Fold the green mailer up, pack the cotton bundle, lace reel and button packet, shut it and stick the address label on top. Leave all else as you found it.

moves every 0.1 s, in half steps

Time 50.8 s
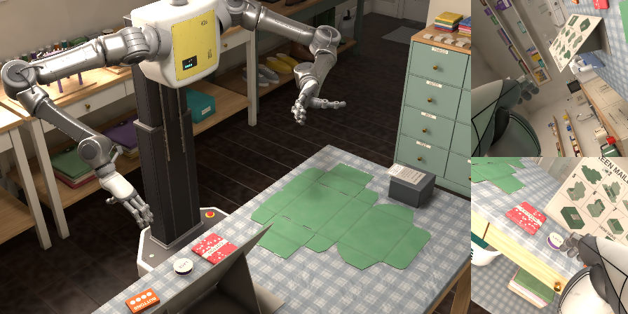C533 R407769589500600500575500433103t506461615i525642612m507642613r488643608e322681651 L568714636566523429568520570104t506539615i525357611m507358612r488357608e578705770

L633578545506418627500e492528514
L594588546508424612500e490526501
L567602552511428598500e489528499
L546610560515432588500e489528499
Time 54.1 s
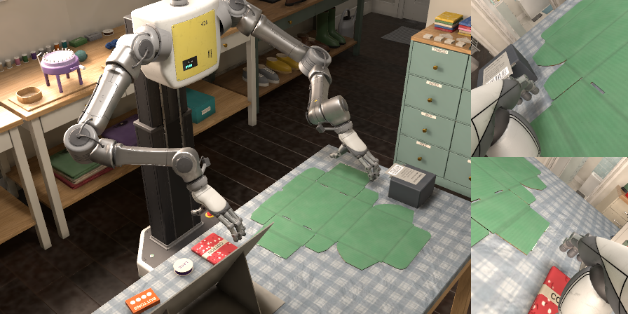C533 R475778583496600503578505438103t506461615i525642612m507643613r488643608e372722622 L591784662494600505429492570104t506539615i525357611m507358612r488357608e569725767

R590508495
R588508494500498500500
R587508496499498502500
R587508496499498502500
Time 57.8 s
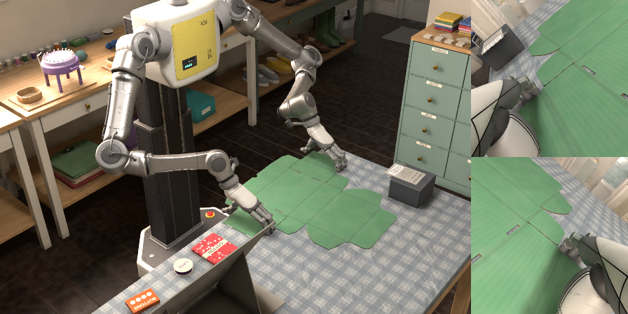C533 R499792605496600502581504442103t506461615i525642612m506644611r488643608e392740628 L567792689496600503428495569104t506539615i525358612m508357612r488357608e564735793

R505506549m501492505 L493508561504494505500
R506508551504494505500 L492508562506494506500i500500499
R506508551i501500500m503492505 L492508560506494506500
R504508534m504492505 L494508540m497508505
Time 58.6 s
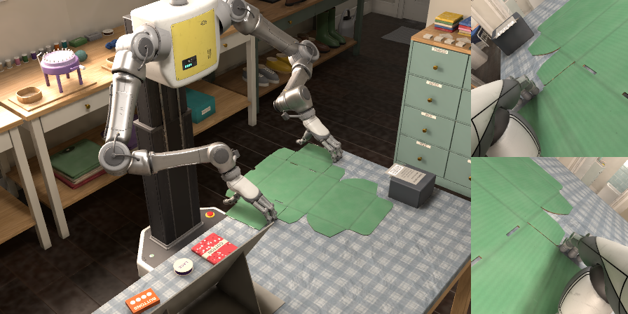C533 R500792616496600503583505445103t506461615i525643612m506642612r488643608e393743631 L565792702496600503425495566104t506539615i525358611m507357612r488357608e562734806

R506480506504492505500 L496470495503500504500t500497502i500505505m499506506r500505505e516482488
R516456504504480505500m504493505 L485434487498502499500t501493505i500508509m500509509r500508508e520478484
R528460507503460502500m500501501 L437426478488508489500t501491508i500511509m500509508r500510509e500504484
R538480514503440499500m498506497 L381442475478516478500t501488509i500511509m500510508r500511509e472542480
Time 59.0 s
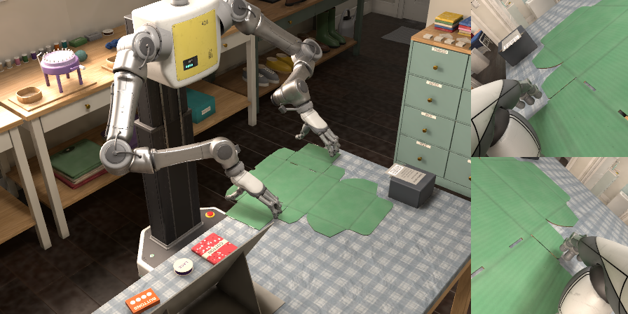C533 R504787617494600503591507458103t506461615i525643612m509636617r489643608e395738625 L560782699500600500427500568104t506533620i525366620m506366621r488365616e564733804

R544494516501432498500m497507496 L352456477473518475500t501490507i500511509m500511509r500511509e453564474
R554496514500430496500 L352464477471518474500t501489505i500511508m500511508r500511508e442570468
R564496513502428497500 L367478471467520472500t501492503i500512507m500511507r500511507e438566472
R573498513502430497500 L383492464461520471500i500512507m500511506r500511506e438560479
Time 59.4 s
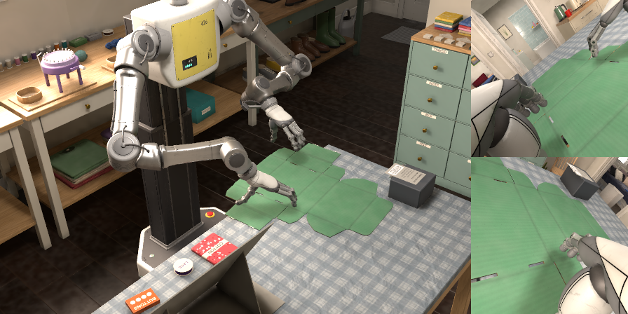C533 R515786620494600500599506509103t506461615i525643612m506643613r489643608e406727616 L531774692518596477439529574104t508520628i525380630m506380631r489379627e552747798

R582498514502430497500 L396506460455522470500t500497500i500511505m500511504r500511504e444550489
R588498515502430497500 L405518460452522471500t500497501i500511503m500511502r500511503e451540493
R594496516500430496500 L420532467457520474500t501494504i500511501m500511501r500510501e461530492
R597498520500432496500 L439544470466518479500t501491505i500509500m500510501r500510500e471520486
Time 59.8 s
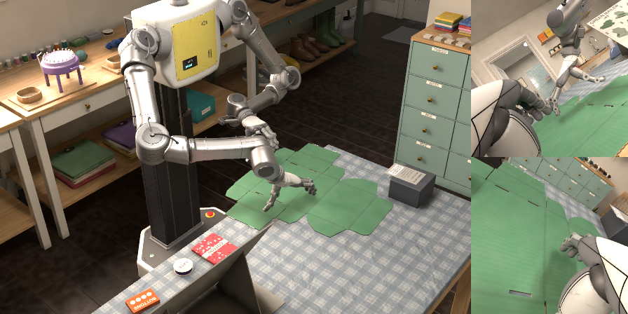C533 R533787622496600499582504557103t506461615i525643612m506643613r489643608e431719614 L513777682532578446460563566104t508515630i525395635m506394635r489393631e541756795

R582506521502444497500 L469556473479512488500t501489503i500509500m500510500r500510500e484510484
R561518518501460498500 L500560475t502488502i500509500m500510500r500510500e497502485
R531534510499480497500 L521540480t501491500i500505500m500505500r500505500
R507542504498494499500 L526508482t501492500i500504500m500504500r500505500
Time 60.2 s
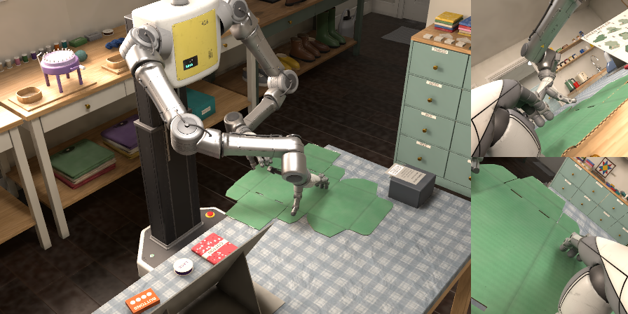C533 R547791626498600499561502580103t506461615i525643612m506643613r489643608e453717623 L511787677533570437466571562079t510501634i525405635m506406635r489405631e539757792

R496528500 L517462491503502502500t501492500
L508426498509500505500t501495500i500502500r500502500e525484493
Rm500498502 L512408491517500510500t500496500i500502500r500503500e532480476
L521404480525500512500t500487501i500508500m500504500r500505500e537476454
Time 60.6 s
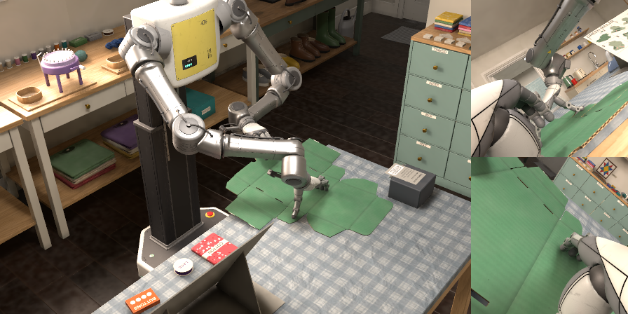C533 R548793625500600499560501580103t506460614i525643612m506644611r489643608e454718624 L514775675530576442464565567071t511495634i525408635m506407635r489408631e544754790

Rm501497503 L530406471529500514500t501475499i499514499m500507499r500504500e542466437
Ri500499500 L535410467531500515500t501473498i499514499m500507499e547456425
L543416460531500515500t499504499i500493500m500497500r500496500e549444417
Rm500497504 L549422454531500515500t498515500e552434415
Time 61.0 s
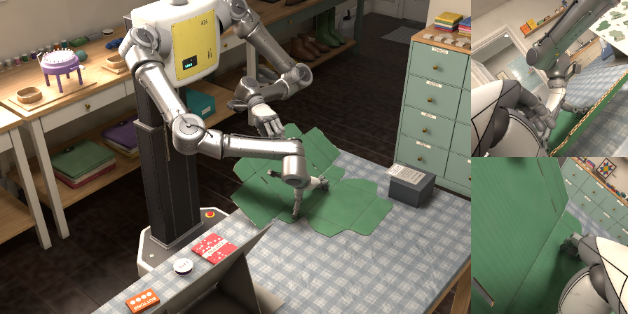C533 R548793625500600499560501580103t506460614i525643611m507644611r489643608e454718624 L522756669520589460458545579044t514476634i524419635m506413635r489411631e554745776

Ri500499500m500496504 L555428451531500515500t497519500
L558436450531500515500t498511499
L552452456524500514500
Ri500499501m499495505 L536472472517500510500t500501500
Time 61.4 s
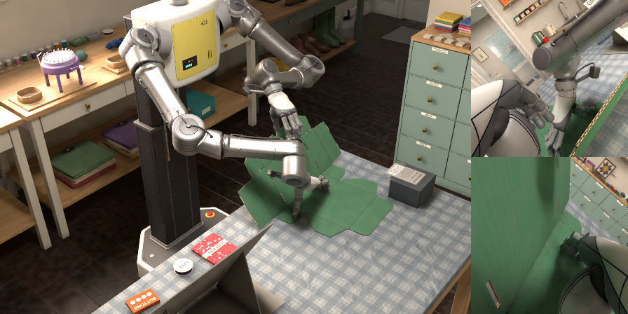C533 R548793625500600499561501580103t506460614i525642611m507644611r489643608e454718624 L533744659510597480455522586073t511497633i524408635m506408635r489407631e563731761

L494510506509500505500t500498500
L453546538503500502500t501496500e482530515
R493508501498502503500i500500501 L437568552503498502500t501496500e473546524
R490492497498506503500m499494505 L440568549509494505500t501496501
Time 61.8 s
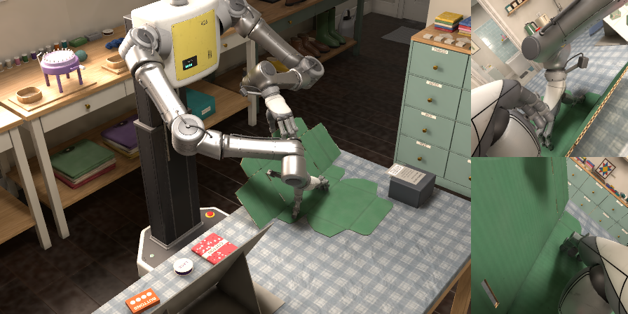C533 R548792625500600499561501579103t506460614i525642612m507644612r489643608e453719624 L526751664507599485453517587070t511494633i524408635m506408635r489407631e560734762

R485448487499518502500i500501500 L457540544523486513500t501496501
R481402476500530500500t500501501i500498502r500498502 L483508539536476522500t500498501i500497500m500497500r500498500
R481382469501536498500t500503502i500495505m500497503r500495505 L533488519534474521500t500502500i500495500m500495500r500496500
R485392462504538497500t501507505i500491508m500494506r500491508 L583490503525476516500r500496500
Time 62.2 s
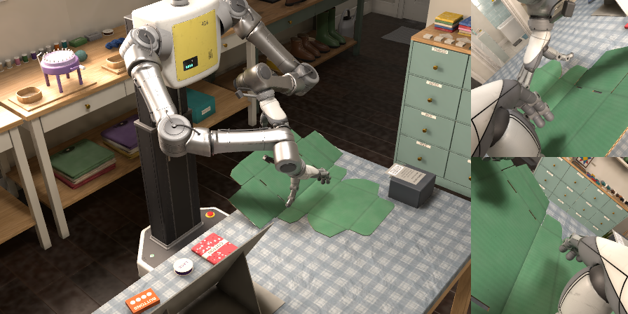C533 R545776621500600499574501567103t506462615i525640614m506638617r489641610e443713615 L524756672495600505441493580070t512492634i524406635m506406635r489406631e556738759

R501420445505542496500t501508508i500490509m500492507r500490510 L616512506513480510500
R515448428503544495500t501512509i500489509m500490508r500489510 L624534517505484503500e533482560
R521466418501546494500t501511507i500489509m500489508r500489509 L623544530501488498500e531486575
R524474413502548492500t501511505i500489508m500489508r500489508 L618542543498490499500e525490583
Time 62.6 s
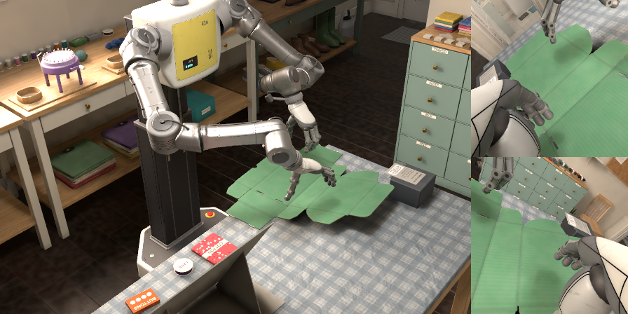C533 R547764606503600501592497540103t507474625i525627626m506627627r489628622e438708611 L549761675489599511432485572075t511494634i524403635m506403635r489403631e562734769

R528478410502550492500i500489507m501489507r500489507 L608538561498492499500e521492594
R529480411500548491500i500489506m501489506r500489506 L602534576499494497500e518488599
R530496425499540493500t500503500i500489505m500489504r500489504 L598534583499496497500e513486599
R530516443498532495500t500504502i500488503m500489502r500489502 L586536580497496498500e504488594
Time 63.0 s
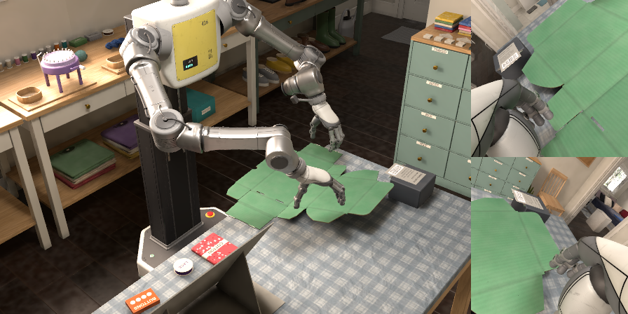C533 R553760589508600501599492510103t508482629i525615633m507614634r489616630e442707612 L568769687489599510429485569075t511494634i524403635m506403635r489403631e566732790

R527542469497520496500t501507504i500489501m500489500r500489501 L537550564492498493500
R518562492t501509505i500495500m500495500r500494500 L487564548489498487500
R514576503498502499500t501511503i500496500m500495500r500494500 L467572530488498484500
R512574507t502511501r500497500 L472566517489500487500
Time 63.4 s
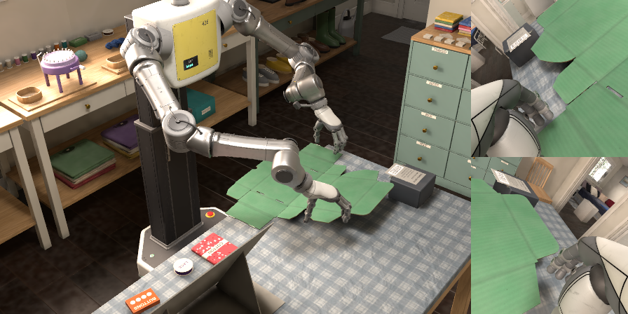C533 R559772583510599500599490498096t509491633i525603636m507603635r489604631e449711618 L574782700497600503427496568075t511494634i524403635m506403635r489403631e560737805

R508548507t501507501i501500500m500499500 L484550507
Rt499510502i500493501m500497500 L495530502497500498500
R499500502t499496499i500499500m500499500 L496522503
Rt500499499 L496522503502500501500
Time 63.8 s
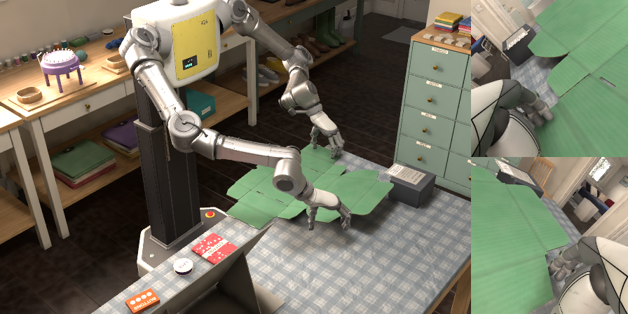C533 R560778584510599500599490498082t510500636i525598636m507600635r489602631e453714621 L573787700500600499427501568075t511495633i524404635m506404634r489403631e556740807

Rt500497498m500501500 Li501500500m501500501
Rt500501499 L496522503m501499502
Rt501503500
R498500503t500510501i500495500m500497500 Lt500499501
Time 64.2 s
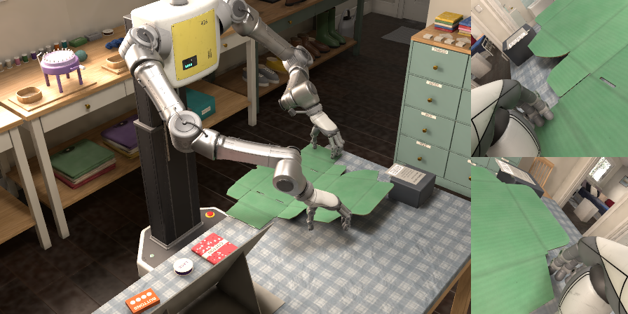C533 R560779584510599500599490498084t510500634i525600636m507600635r489602631e453714621 L573787700501600499427501568075t511495633i525404635m506404635r489403631e556741807

R492506509500502500500t500501500i500500499m500501500
R484506516t500504500i500499500m500499500 Lm501498502
R480482516500498500500t500497499i500503500m500502500e468496480 Lt500498500
R480452512499490502500 Lm501497502
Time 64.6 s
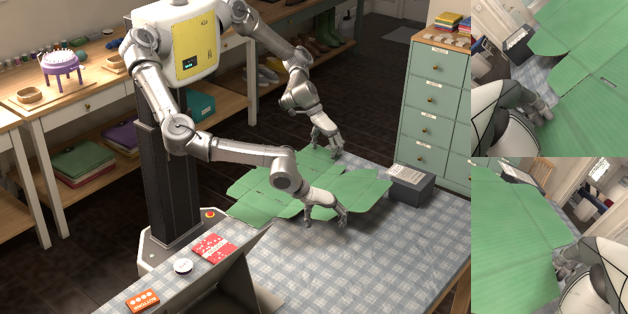C533 R557778586511599500599489498080t511504634i524601635m507600635r489602631e448715618 L573787700501600500427501568075t511496634i525404635m506405635r489403631e556741807

R479438513500480504500m500501500
R479434513502472505500
R476436514502468505500i502498500 Lt500497501m501496502
R471440516499466506500
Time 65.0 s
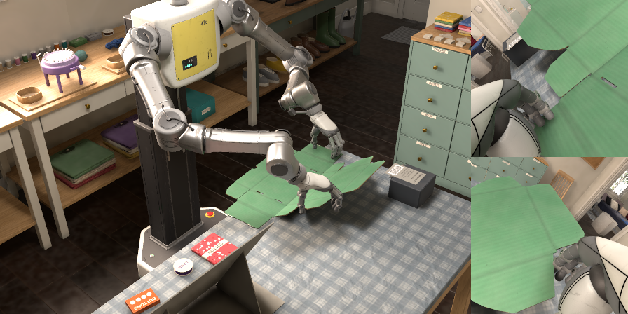C533 R552763589507600501598493518083t511501634i523601635m507601635r489602631e443707613 L573787700501600500427501568075t511496634i525404635m507405635r489403631e556741807

R463434525499462506500
R454432534500456509500 Lt501496500m501495502
R442432543500452509500i503499501 Lm500495502
R433438550497450510500
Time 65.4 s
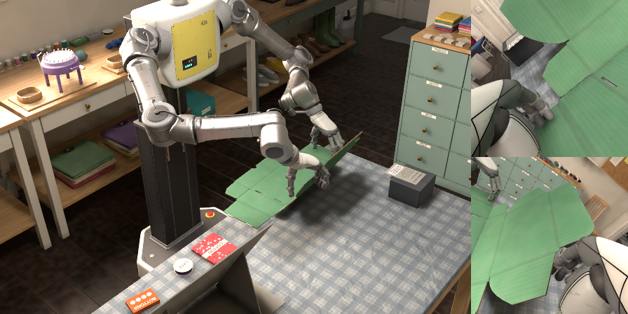C533 R540749596502600500588498548083t511501634i525601635m507601635r489602631e437700609 L573787700501600500427501569075t511496634i525404635m507405635r489403631e556741807

R428454554495450509500e467468481 Lm500494502
R426470557495452509500i502498500
R422494562499460506500 Lt501496501
R420518565500470504500
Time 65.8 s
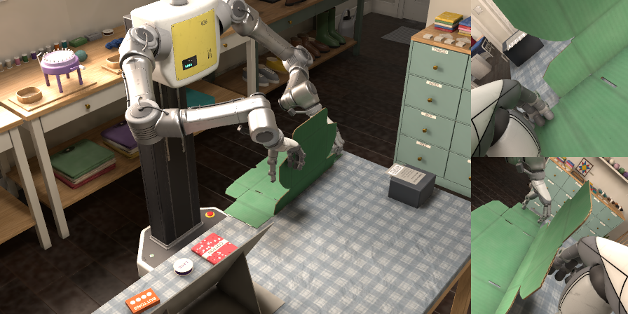C533 R524744608499600497568503573082t511501634i526600636m507601635r489602631e427696605 L573787700501600500427501569075t511495634i525404635m507404635r489403631e556741807

R420544565501484503500i500499500 Lm499494502
R425560561
R441562547i499500500
R461552533 Lt501496500
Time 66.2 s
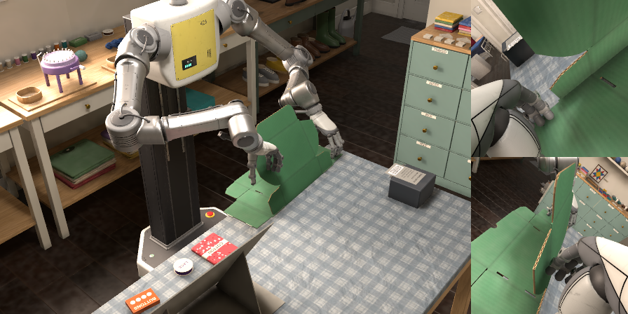C533 R511754619499600497565503576082t511501634i526599635m507601635r489602631e411701605 L573787700501600500428501569074t511495634i525404635m507404635r489403631e556740807

R475540520i500501500e477512503
R484532516i500501500 Lm500494502
R492518509
R498506503
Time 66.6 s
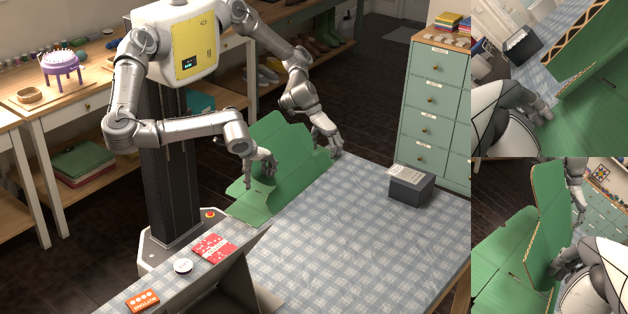C533 R506761622498600497565503576083t511501634i525600635m507601635r489602631e407704606 L573787700501600499427501569074t511494634i525404635m506404635r489403631e556741807

Ri500501500
hold
Lm500493501
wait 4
R503502502 Lt500497501m501493502
hold
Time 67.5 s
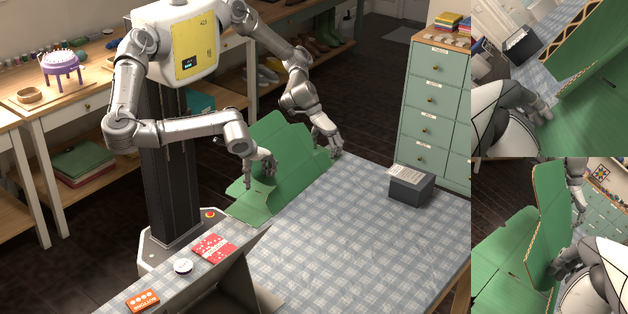C533 R506761622498600497565503576083t511501634i525601635m507601635r489602631e407704606 L573787700501600500427501569074t511494634i525404635m506404635r489403631e556741807

hold
hold
Ri501500500 Lt500498500
R505494498
R519464486
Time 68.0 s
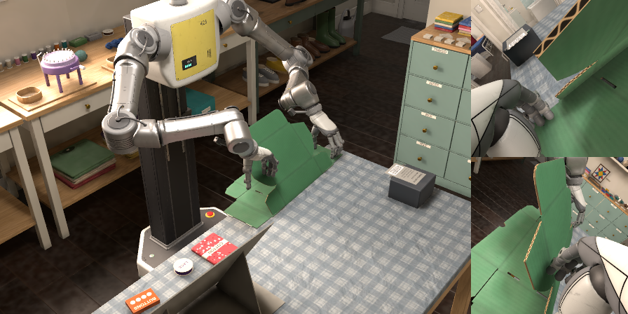C533 R507761622498600497565503576083t511501634i525601635m507601635r489602631e408704606 L573787700501600500427501568074t511494634i525404635m507404635r489403631e556741807

R536434469500502500500t500499500i501502500m500501500r500501500
R547434446t499495500i500506500m500505500r500504500 Lm500492501
R547456425499502502500t499492500i500508500m500508500r500508500
R527494403t498490500i500511499m500510500r500510500 L498516503
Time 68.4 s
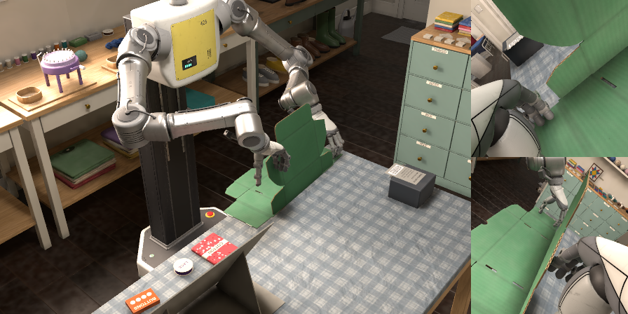C533 R516749609498600498566503575096t510495634i525609635m507607635r489608631e417698604 L572787700501600500427501568074t511494634i525404635m507403635r489403631e556741807

R496524392t499490497i500513496m500511498r500511498 L493506501499500502500t500500501i500499500m500491501r500499500
R446536417t499490496i500515494m500511496r500511496 L466480490495502497500t499504500i500496500m500487501r500496500
R405538460t499488494i500515492m500511494r500510495e424502496 L432454478491506492500t499505500e493512484
R393542518498500499500t499488495i500511493m500511493r500508495 L398444470485510487500m500500499r500497500e480526475
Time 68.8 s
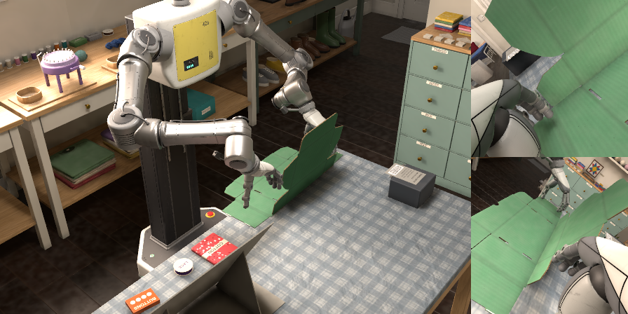C533 R504757594498600497566504575103t508482628i525626628m507621630r489621627e412699604 L564781697505600495429507570085t511497634i525400635m507391636r489400631e555742806

R411548565t498488495i500506494m500511493r500508494 L374454466482512483500m500507499e461544467
R456554586500502500500t499489495i500505494m500511492r500507494 L367468464480512482500e447554459
R504552587t499489492i500507492m500510491r500509493 L370474461478512483500m500504500e444552457
R547550584502504501500t499490491i500510491m500510491r500510492 L378482468474516481500e440548473
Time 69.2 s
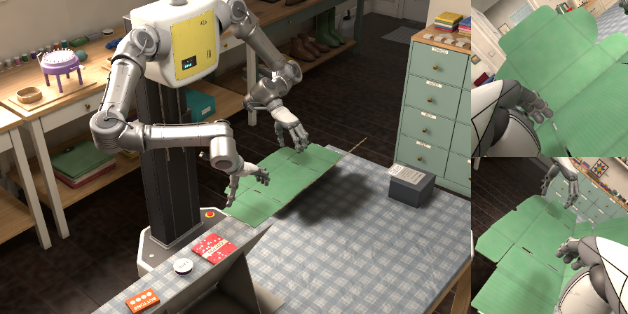C533 R497768611498600497567503574103t506466620i525634620m507634620r489631619e399703606 L536773688517596478438528573083t511498634i525400635m506399635r489399631e545753799

R571546581501506498500t500493493i500510491m500510491r500512490 L382488477469518478500e440542496
R577544583501508498500t500496496r500510491 L386496491461522476500e443532523
R571542579501506498500 L389502502456524473500e450524543
R549542555501504498500r500503497 L400514506457524474500e461514545
